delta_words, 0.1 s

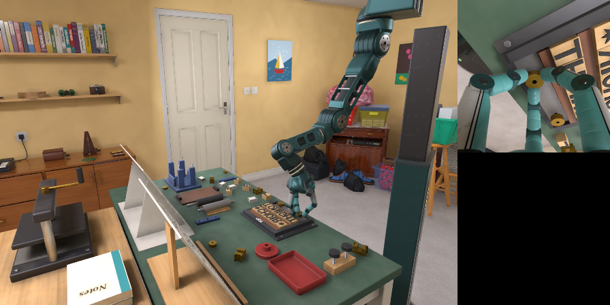R 247 489 941, 0 100 2, -90 -1 43, 20, tips 0 -18 152, 17 10 153, -16 9 152. Base. Camera 526, -1 26 97, 100 3 0

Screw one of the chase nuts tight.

R near 2 tipnear 1 cw 27 close 16t500506497i491493495m508493496
